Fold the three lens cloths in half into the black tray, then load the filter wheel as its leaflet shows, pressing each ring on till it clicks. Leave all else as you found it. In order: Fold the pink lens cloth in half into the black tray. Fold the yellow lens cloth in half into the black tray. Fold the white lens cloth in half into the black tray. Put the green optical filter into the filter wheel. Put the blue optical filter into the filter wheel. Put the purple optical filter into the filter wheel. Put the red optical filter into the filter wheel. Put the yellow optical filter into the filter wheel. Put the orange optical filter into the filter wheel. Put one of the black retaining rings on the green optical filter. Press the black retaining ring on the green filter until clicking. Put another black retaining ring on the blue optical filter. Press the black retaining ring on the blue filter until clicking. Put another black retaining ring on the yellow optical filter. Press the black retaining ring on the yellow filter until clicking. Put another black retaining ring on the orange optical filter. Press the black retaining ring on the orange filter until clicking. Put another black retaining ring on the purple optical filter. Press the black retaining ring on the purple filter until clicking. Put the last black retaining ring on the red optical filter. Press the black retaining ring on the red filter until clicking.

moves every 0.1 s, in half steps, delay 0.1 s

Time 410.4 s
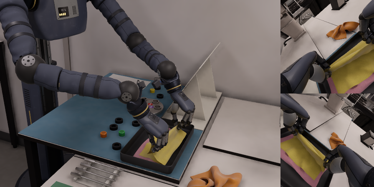C524 R517655478494599516596510475000t516542624i521556625m503551625r488548621l473551609e418591483 L542659515487599498418490556000t515464623i520451625m504452624r487453622l472451609e500602605

R492506503 L497502503502500501500
R493504505500500503500 L497502503502500501500
R495504503
R496504502502500501500
hold
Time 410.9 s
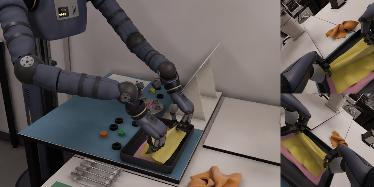C524 R515657479492598516596512475000t516542624i521556625m503551625r488548621l473551609e417591483 L541659515485599499418489556000t515464623i520451625m504452624r487453622l472451609e499602605

L498500499
Le507496501
hold
hold
hold
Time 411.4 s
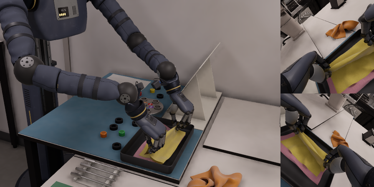C524 R515657479492598517596512475000t516542624i521556625m503551625r488548621l473551609e417592483 L541659515485599499418488556000t515464623i520451625m504452624r487453622l472451609e500602605

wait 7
R500500500 L502502501
R501502498498500499500 L503502500
R503502500 L503502500500498500500
R503504500497500500500 L504502498
R504504498 L506504500
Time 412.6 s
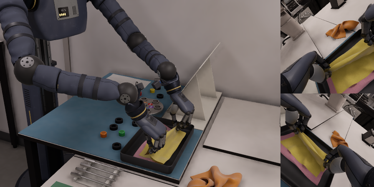C524 R516657479492598516596511475000t516542624i521556625m503551625r488548621l473551609e418592483 L542660515485599499417488555000t515464623i520451625m504452624r487453622l472451609e500602605

R504504498498500499500 L504504498500498497500
R504506498497500497500 L504506498
R504508498497500497500 L504508498498498496500
R504508498498500496500 L506506500497498495500
R504508498497500495500 L504506498497496495500
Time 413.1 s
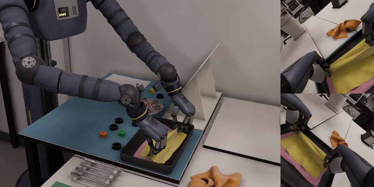C524 R517659479494599514596509474000t516542624i521556625m503551625r488548621l473551609e418593484 L543661514488599497416492554000t515464623i520451625m504452624r487453622l472451609e500602604

R504510498497500495500 L504506498498496496500
R504510498498500493500 L501508498500498494500
R504510498498500493500 L501508498498498493500
R503510497497500495500 L501506498497496495500
R503510500497500495500 L503506500497496495500
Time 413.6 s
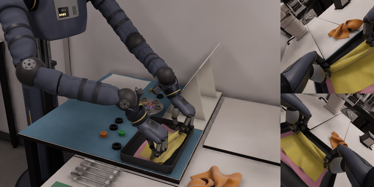C524 R518662478499599512597504474000t516542624i521556625m503551625r487548621l473551609e418594485 L544663514493600496415496552000t515464623i520451625m504452624r487453622l472451609e498603604

R502510501498500493500 L503506500497496492500
R501508498497500492500 L500506500497498492500
R501506498497500495500 L500504500497498495500
R500506500498500496500 L502506501498498496500
R500506500498500496500 L502506501498498496500
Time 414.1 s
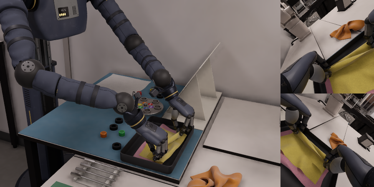C524 R519664478505599509597498474000t516543624i521556625m503551626r488548621l473551609e416596486 L545664513499600493413503549000t515464623i520451625m504452624r487453622l472451609e497604605

R500506500498500496500
L500502500500498497500
L500502500
hold
hold
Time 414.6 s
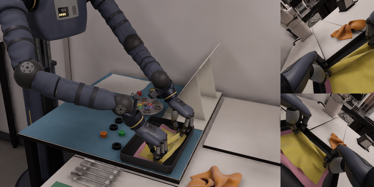C524 R519665478507599508597495474000t516543624i521556625m503551626r488548621l473551609e415597486 L545665514501600492413505548000t515464623i520451625m504452624r487453622l472451609e496605605

hold
L499500502t501492498i500504498m499500500r500498500l500499500
Lt501498500i501496500m499493501r500493500l498492501
L497502503t500506501i501487501m500488501r499481502l499485501
L496502502t500509501i500488500m500488500r500487500l501484500
L493500502i500488500m500488501l501489499
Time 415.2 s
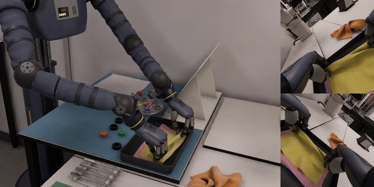C524 R519665478507599508597495474000t516543624i521556625m503551626r488548621l473551609e415597486 L544665514501600492412505548015t515470624i521439625m504442624r487438622l472435610e496606606

L494498500m500489502r501496498l501495499
L496500502m500490501r500496499
L496502502m500493501
L496500502m500495501
L496500502
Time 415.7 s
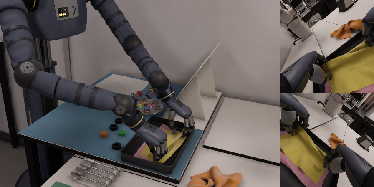C524 R519665478507599508597495474000t516543624i521556625m503551626r488548621l473551609e415597486 L543665514502600492412505548024t515472624i521434625m504432625r487434621l472432609e496606607

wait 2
Lm500502500
hold
R500502500498500499500 Lm500503500
R500502500497500497500t500504498i500498499m501500499r500504501l499503500
R500500500495500496500t499495500i500503500m501507500r500511501l499509500
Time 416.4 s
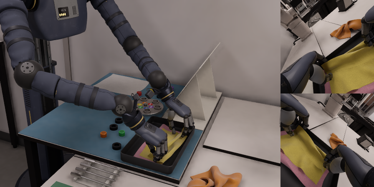C524 R519665478508599507597494474000t516543624i521556625m504551626r487549621l472551609e415597486 L542665515501600492413505548024t515472624i521434625m504433626r487434621l472432609e496607607

R500502500493502496500t499489501i500506501m500511500r500509500l499511500
R500504500488502495500t499487501i500507500m500511500r500511500l500511500
R502502504490500494500t500492501i500504500m500506500
R502500504490500494500t500497500l501504500
R500500503491500495500
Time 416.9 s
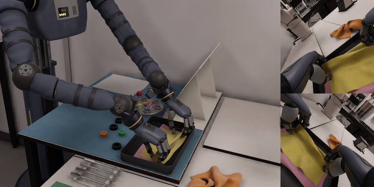C524 R520665478513599499596487474018t515531625i521563625m504563625r487563622l472565609e413599487 L542665515501600492413505548024t515472624i521434625m504434626r487434621l472432609e496607607

R500500503494500495500
hold
hold
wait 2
R500502500
R500504500
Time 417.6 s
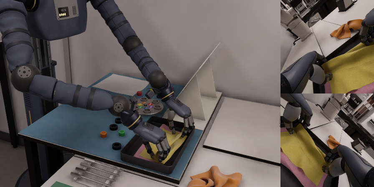C524 R520666478515599496596484475018t515531624i521563625m504563625r487564622l473566609e412601488 L542665515501600492413505548024t515472624i521434625m504434626r487434621l472432609e496607607

R500504500
R500504500
R500504500
R500506500
hold
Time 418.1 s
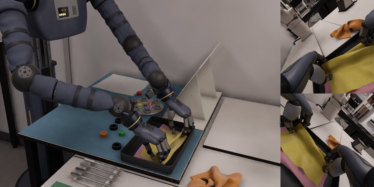C524 R520666478515599496596484475018t515531624i521563625m504563625r487564622l473566609e412601488 L542665515501600492413505548024t515472624i521434625m504434626r487434621l472432609e496607607

hold
hold
hold
R500504500
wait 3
R500504500496502499500
R497502500493502499500
R495502503494502498500
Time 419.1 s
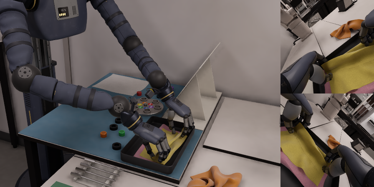C524 R520666478515599494595484475018t515531624i521563625m504563625r487564622l473566609e412602489 L542665515501600492413505548024t515472624i521434625m504434626r487434621l472432609e496607607

R493502502497500495500
R493502502497500495500
R490502502497500495500t501498501
R490500505498500493500t500497501
R492502503498500493500
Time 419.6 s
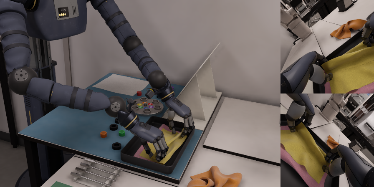C524 R518666479520598491594478475016t515532624i521563625m504563625r487564622l473566609e408604490 L542665515501600492413505548024t515472624i521434625m504434626r487434621l472432609e496607607

R493502502497500495500t500496501
R493502502497500495500
R495502503
R496502502t500495501
R497502500498500499500
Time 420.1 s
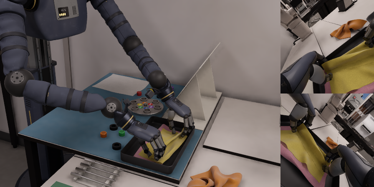C524 R517666479524596489593474475016t515532624i521563625m504563625r487564622l473566609e405606491 L542665515501600492413505548024t515472624i521434625m504434626r487434621l472432609e496607607

Rt500495501
Rt500495501
hold
Rt500491500i500504500m500504500r500504500l500504500
R498500499t500484500i500509500m500509500r500509500l500509500
R500496500502500501500t500483500
R500496500503502505500t500485500
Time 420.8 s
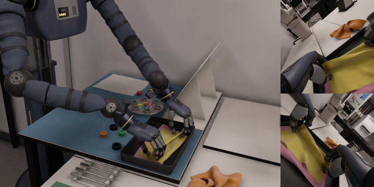C524 R517665479525596489593473475030t515524624i521569625m504569625r487570622l473572609e404606490 L542665515501600492413505548024t515472624i521434625m504434626r487434621l472432609e496607607

R501498498503502508500t500490500
R504498498503502508500
R505498497505502510500t499497500
R508498497508502512500t499501500
R510496495507502514500t499503500
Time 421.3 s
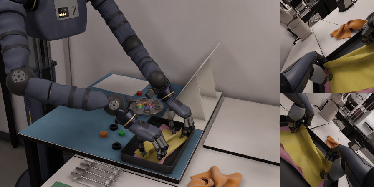C524 R517665479517598492595482473045t515513624i521572625m504572625r487573622l473575609e409603489 L542665515501600492413505548024t515472624i521434625m504434626r487434621l472432609e496607607

R508498497507502514500t500507500
R507500498508502515500t500507500
R505502497507500514500
R504504498505500512500t500503500
R503506500504500511500t500501500r500498500l500498500
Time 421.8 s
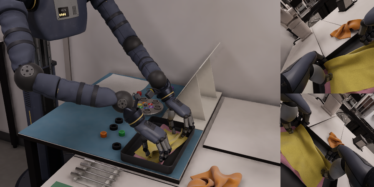C524 R519665478504600499596496471037t515520624i521572625m504572625r487573622l473575609e416599489 L542665515501600492413505548024t515472624i521434625m504434626r487434621l472432609e496607607

R503504500503500508500t501505500i500497500m500498500r500494500l500494500
R503504500502500507500t501509498i500495499m500497499
R501504498502500504500m500497499r500496500l500495500
R500502500t500504500i500497500m500497500r500497500l500497500
Rt500499501i500500501m500499501
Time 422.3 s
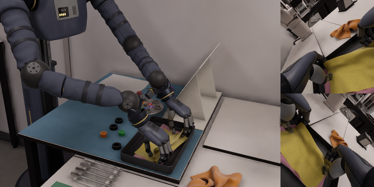C524 R519667478497600501596503471024t516529623i521567625m504569625r487566622l473568609e419598489 L542665515501600492413505548024t515472624i521434625m504434626r487434621l472432609e496607607

Rr500498500l500498500
Ri500499500m500498500r500497500l500497500
hold
Rr500498500
Rl500499500
R500504500t499499500r500499500
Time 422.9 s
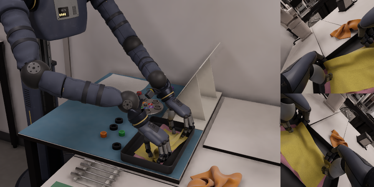C524 R519667478497600501596503471025t516527624i521567625m504566625r487562622l473564609e419598489 L542665515501600492413505548024t515472624i521434625m504434626r487434621l472432609e496607607

R500506500
R500506500
R499506502
hold
R499506502500500503500
R499508502
